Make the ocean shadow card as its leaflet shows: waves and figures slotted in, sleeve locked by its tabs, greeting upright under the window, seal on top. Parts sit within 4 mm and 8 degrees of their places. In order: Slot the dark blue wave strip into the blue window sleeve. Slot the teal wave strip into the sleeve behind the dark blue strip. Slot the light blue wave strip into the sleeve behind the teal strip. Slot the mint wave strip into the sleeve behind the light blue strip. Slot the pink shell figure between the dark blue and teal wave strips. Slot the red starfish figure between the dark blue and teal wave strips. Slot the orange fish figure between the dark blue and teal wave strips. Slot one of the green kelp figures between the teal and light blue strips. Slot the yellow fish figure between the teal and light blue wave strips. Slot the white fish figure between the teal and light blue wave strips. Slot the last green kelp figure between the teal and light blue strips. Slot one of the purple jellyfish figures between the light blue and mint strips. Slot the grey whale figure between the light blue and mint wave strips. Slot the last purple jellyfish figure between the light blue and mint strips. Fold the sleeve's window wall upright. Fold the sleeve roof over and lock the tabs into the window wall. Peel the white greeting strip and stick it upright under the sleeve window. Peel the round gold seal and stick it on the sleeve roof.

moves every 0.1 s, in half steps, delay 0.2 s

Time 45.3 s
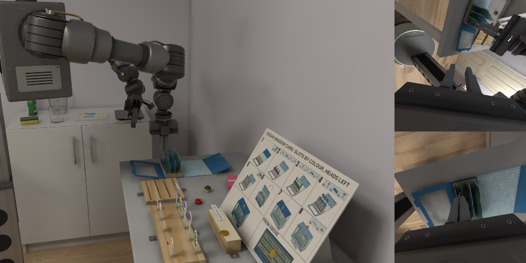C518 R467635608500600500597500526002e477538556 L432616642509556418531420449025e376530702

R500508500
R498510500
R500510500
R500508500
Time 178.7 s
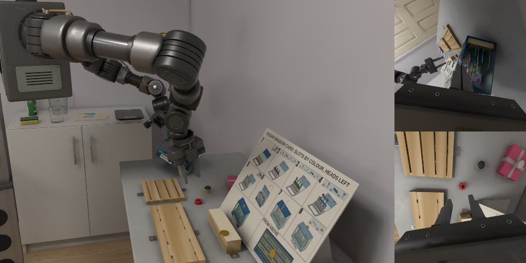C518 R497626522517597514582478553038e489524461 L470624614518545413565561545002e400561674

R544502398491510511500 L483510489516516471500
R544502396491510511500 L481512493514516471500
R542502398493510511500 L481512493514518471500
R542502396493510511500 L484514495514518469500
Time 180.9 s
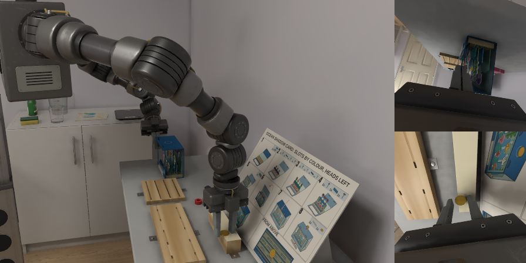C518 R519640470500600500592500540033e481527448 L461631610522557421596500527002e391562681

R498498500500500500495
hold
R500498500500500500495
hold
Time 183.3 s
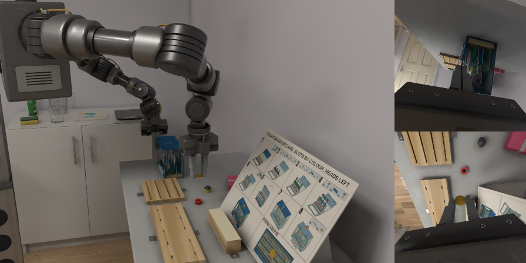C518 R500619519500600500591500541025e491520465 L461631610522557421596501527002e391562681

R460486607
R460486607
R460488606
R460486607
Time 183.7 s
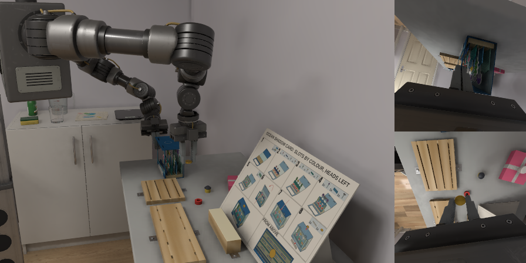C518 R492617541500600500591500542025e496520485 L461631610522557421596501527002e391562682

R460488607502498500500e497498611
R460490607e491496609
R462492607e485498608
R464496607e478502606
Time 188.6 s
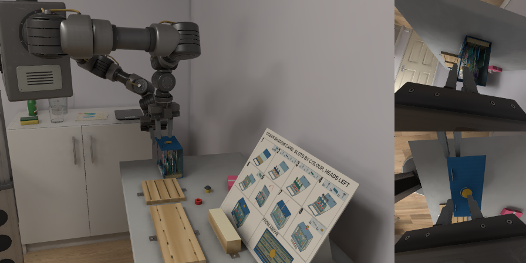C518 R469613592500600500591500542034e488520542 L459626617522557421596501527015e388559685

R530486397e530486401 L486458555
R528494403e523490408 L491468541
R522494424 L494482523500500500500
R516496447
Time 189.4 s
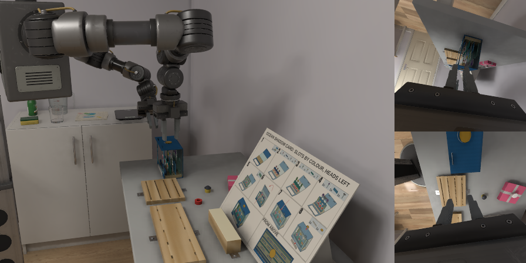C518 R477606563500600500591500542034e497512512 L455615632522557421596500528015e381549695

hold
hold
hold
hold
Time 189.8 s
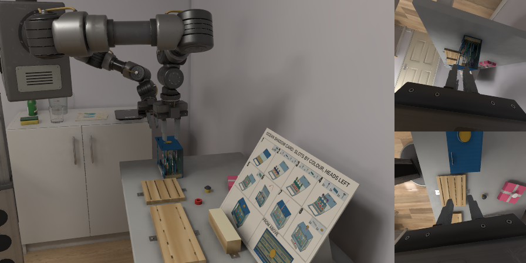C518 R477606563500600500591500542034e497512512 L455615632522557421596501528015e381549695

hold
hold
hold
hold
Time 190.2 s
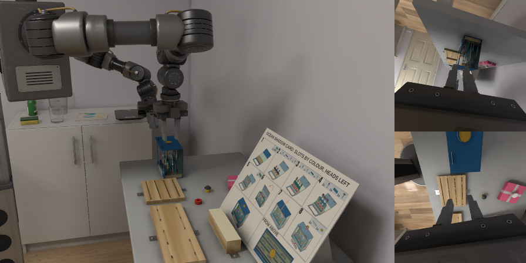C518 R477606563500600500591500542034e497512512 L455615632522557421596501528015e381549695

hold
hold
hold
hold
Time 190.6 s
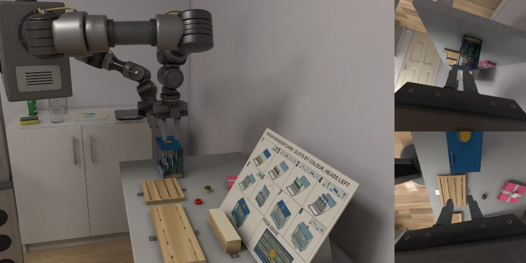C518 R477606563500600500591500542034e497512512 L455615632522557421596501528015e381549695

done
